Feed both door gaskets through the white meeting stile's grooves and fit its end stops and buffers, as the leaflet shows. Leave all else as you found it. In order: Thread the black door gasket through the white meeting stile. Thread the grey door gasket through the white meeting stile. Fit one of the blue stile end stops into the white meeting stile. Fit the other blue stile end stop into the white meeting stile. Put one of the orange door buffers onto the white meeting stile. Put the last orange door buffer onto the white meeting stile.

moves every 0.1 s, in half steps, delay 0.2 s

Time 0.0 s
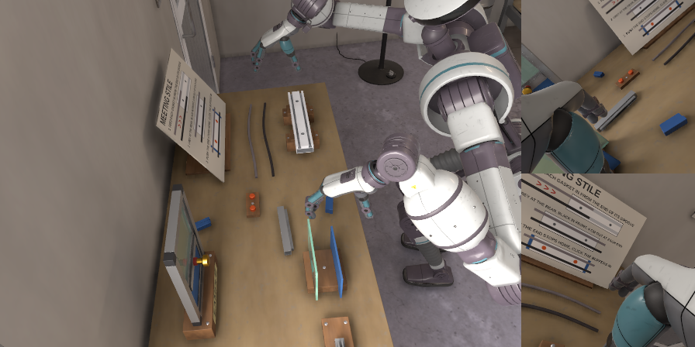C545 R498703578500600500401500517119t521486652i530630654m506630655e547704671 L533721433500600500598500482119t521513652i530370654m506370654e633743389

hold
Le508492497
Le521478491
Le526468489
Le526464489
Le528466489
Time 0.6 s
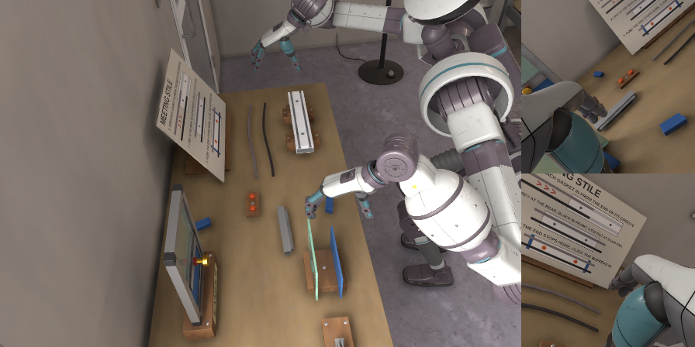C545 R498703578500600500401500517119t521486652i530630654m506630655e547704671 L533721433500600500598500482119t521513652i530370654m506370654e635740388

Le525464490
Le527466491
Le524466492
Le524466492
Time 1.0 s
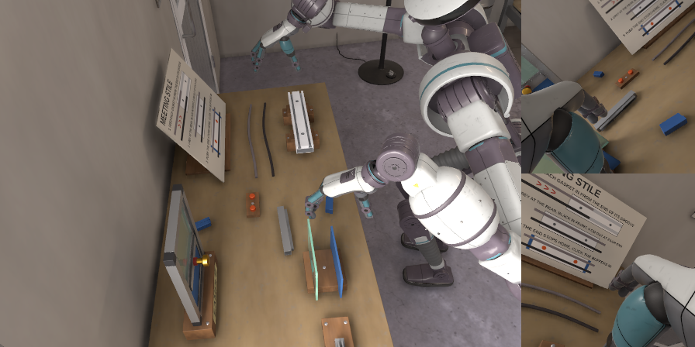C545 R498703578500600500401500517119t521486652i530630654m506630655e547704671 L533721433500600500598499482119t521513652i530370654m506370654e641733385

Le522466493
Le524464494
Le521464495
Le521464495
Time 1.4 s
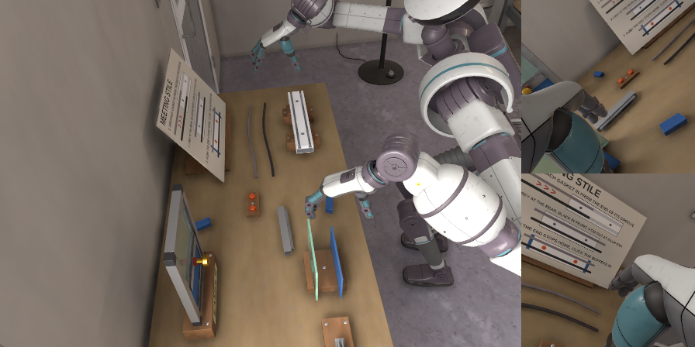C545 R498703578500600500401500517119t521486652i530630654m506630655e547704671 L533721433500600500598500482119t521513652i530370654m506370654e646725384

Le519464496
Le523464496
L501498498e520464497
Le518464498
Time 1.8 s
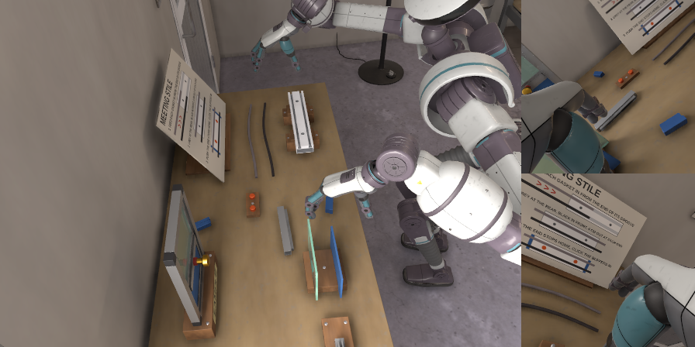C545 R498703578500600500401500517119t521486652i530630654m506630655e547704671 L533721433500600500598500482119t521513652i530370654m506370654e650718383

Le518464498
Le520462499
Le513468501
hold
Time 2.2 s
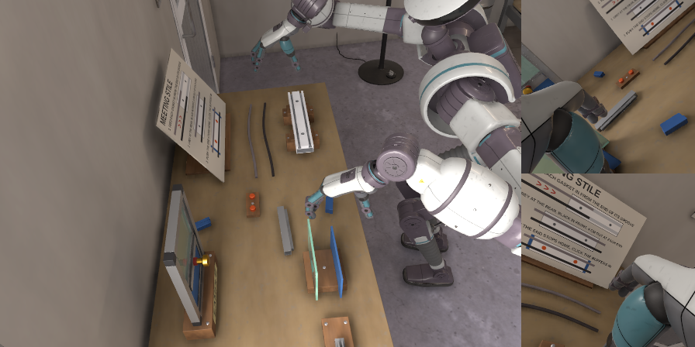C545 R498703578500600500401500517119t521486652i530630654m506630655e547704671 L533721433501600500598499482119t521513652i530370654m506370654e654710382

hold
hold
hold
hold
L500478500
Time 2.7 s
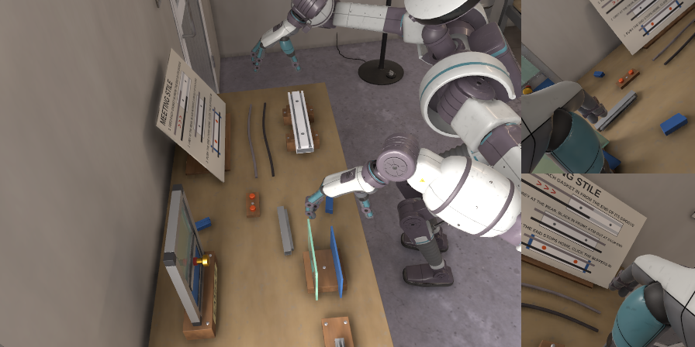C545 R498703578500600500401500517119t521486652i530630654m506630655e548704672 L533721433500600500598500482119t521513652i530370654m506370654e656706382

L500458500
L499452502
L499460502
L500476500
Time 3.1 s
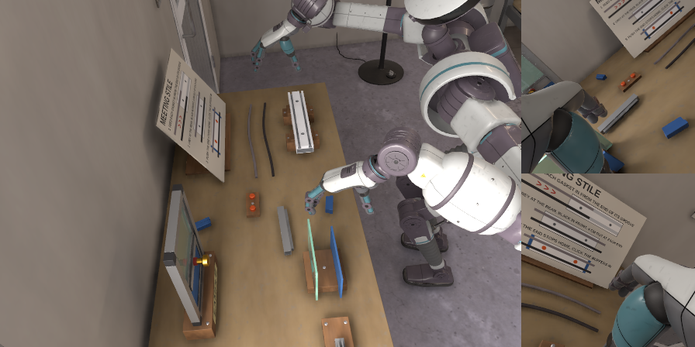C545 R498703578500600500401500517119t521486652i530630654m506630655e548704672 L533716433500600500598500482119t521514652i530370654m506370654e654706381

hold
hold
L500500500
hold
B497503502
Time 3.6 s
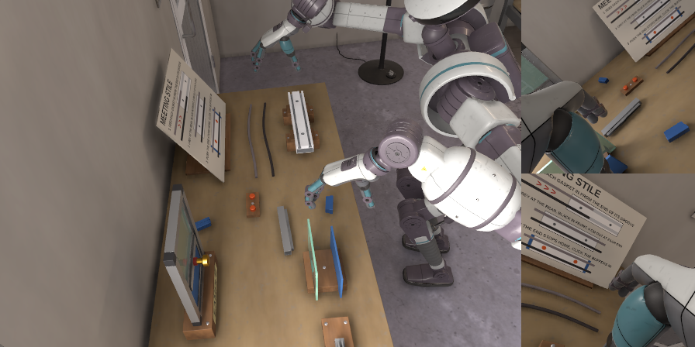C545 R498703578500600500401500517119t521486652i530630654m506630655e547704672 L533711433500600500598500482119t521514652i530370654m506370654e651705381

B492509507
B486516512
B480521517
B475526521
L503500497 B471530524
